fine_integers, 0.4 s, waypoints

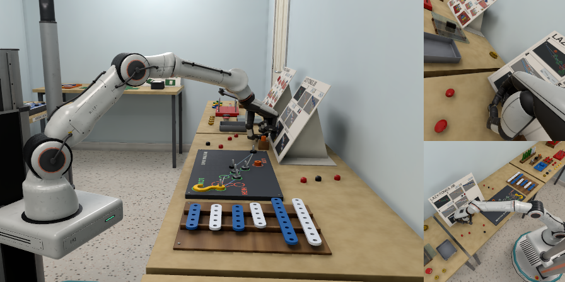R 484 702 1, 3 5 -100, 54 84 5, 0, tips 24 53 155, 27 78 157, 9 62 100, -14 57 89, -31 56 80. Base. Camera 937 -797 372, -40 89 -24, 91 41 1
48389,70218,88,8845,29972,810,0,2441,5301,15489,2660,7803,15735,898,6195,10006,-1398,5678,8920,-3054,5614,8003,0,0,0

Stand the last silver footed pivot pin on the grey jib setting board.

48475,70103,1264,8844,29974,805,41,2513,5649,15392,2713,7488,15617,898,6195,9706,-1398,5778,8620,-2954,5714,7803,5,1,0
